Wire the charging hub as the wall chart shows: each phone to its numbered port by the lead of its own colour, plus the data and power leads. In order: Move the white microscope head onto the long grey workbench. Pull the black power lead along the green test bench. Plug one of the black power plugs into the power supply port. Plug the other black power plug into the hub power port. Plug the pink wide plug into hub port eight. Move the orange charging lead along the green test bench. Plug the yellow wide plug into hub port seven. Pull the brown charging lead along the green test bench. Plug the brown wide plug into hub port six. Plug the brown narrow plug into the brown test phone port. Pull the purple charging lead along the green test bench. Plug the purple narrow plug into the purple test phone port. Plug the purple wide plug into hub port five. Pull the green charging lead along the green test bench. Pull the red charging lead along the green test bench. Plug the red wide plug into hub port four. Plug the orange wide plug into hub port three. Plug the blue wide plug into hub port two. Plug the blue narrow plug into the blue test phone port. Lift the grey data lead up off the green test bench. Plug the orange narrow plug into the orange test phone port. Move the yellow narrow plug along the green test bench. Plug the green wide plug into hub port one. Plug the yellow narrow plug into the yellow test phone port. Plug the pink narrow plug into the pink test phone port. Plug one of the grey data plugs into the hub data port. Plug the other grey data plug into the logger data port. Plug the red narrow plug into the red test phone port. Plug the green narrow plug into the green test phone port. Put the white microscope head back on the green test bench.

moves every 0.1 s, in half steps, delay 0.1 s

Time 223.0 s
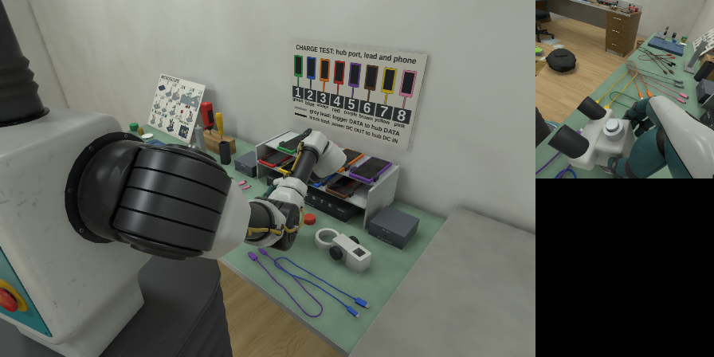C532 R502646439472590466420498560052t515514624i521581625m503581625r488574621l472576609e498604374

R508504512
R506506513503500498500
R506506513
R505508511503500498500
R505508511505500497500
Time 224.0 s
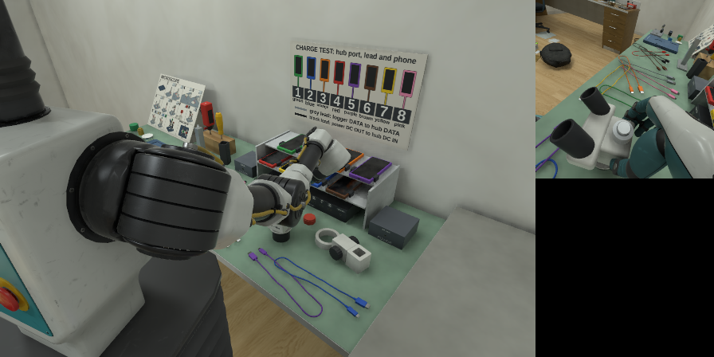C532 R507649445474592469420498560052t512514624i521580625m503581626r488574622l472576609e501594381

R499504503
hold
hold
R497508499t502526495i499485498m500490497
R497506499t501509499i500495499m500496499
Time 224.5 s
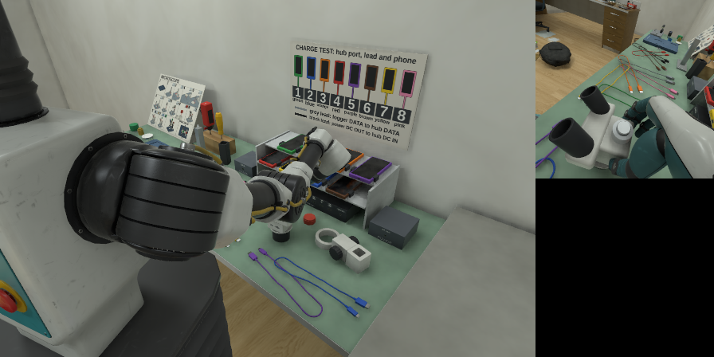C532 R507649446475592470420498560052t514513624i522580625m504581626r487574622l472576609e501592382

Rt499499500i500501500m500501500r500501500l500501500
Rt499497500i500503500m500503500r500504500l500504500
R496502498t499496499i500505500m500505500r500506500l500506500
Rt500484499i499517500m500516500r500519500l500515499
Rt501481500i499518501m500518500r500521500l500518496
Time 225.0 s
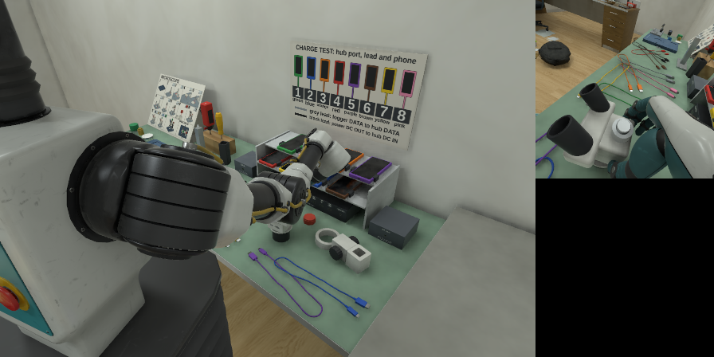C532 R507651446475592470420498560062t514509624i522585625m504586625r487579622l472582609e501593381

Rt501487500i499509500m500511499r500517499
Rt501496500i500502500m500503500r500509499l500507497
R497492499t500501500
R502468503505500497500
R507444507508500494500l500502499
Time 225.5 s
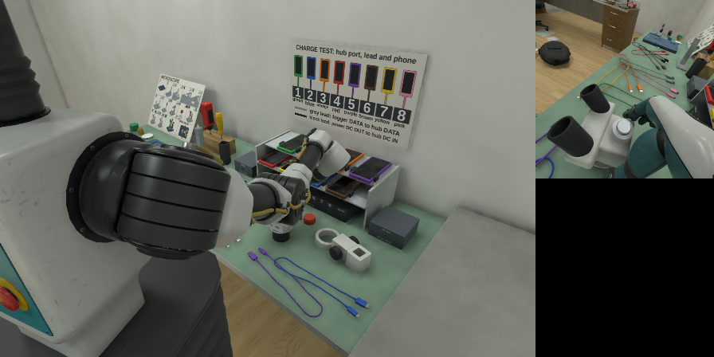C532 R507650446475592470420498560090t515493624i521596627m504600626r487601622l472599605e501594381

R516438509504506495500
R521446510498514501500
R524470508493522507500
R520492501488530511500
R517504496486532512500
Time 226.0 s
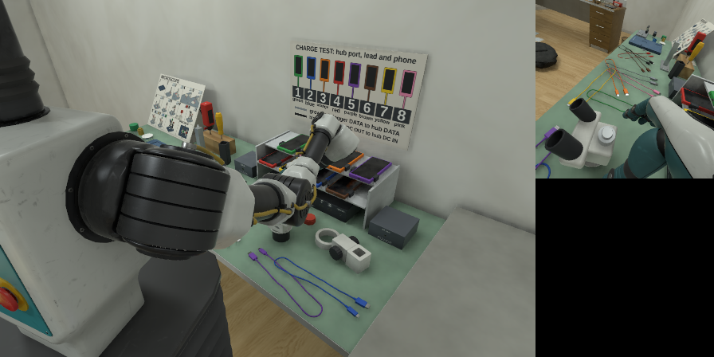C532 R512638449471592473428498570089t515493624i521596627m504600626r487601622l472600605e504593380

R516506492487532513500
R516504487488532515500
R518502483489532517500
R518502481492532517500
R517502479492532517500
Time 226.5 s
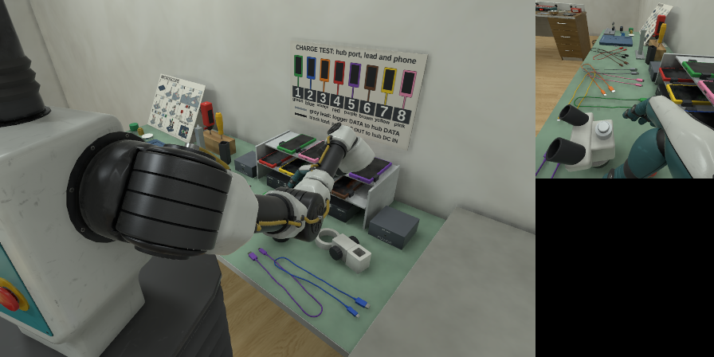C532 R517640446451583475453499588089t515493624i521596627m504600626r487601622l472600605e509598374

R515504476491532518500
R515504476492532517500
R513508472495532518500
R512510471496534519500
R510512472496532519500
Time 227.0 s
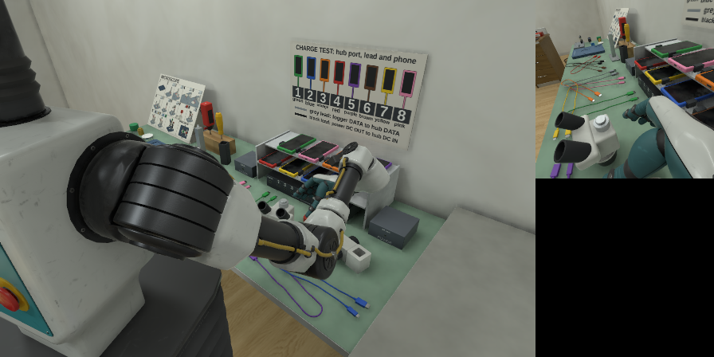C532 R521641440432572488481499598089t515493624i521596627m504600626r487601622l472600605e514608359

R508514473497532521500
R507512474499532520500
R506512472502532521500
R504510473502532521500
R505508475502532521500
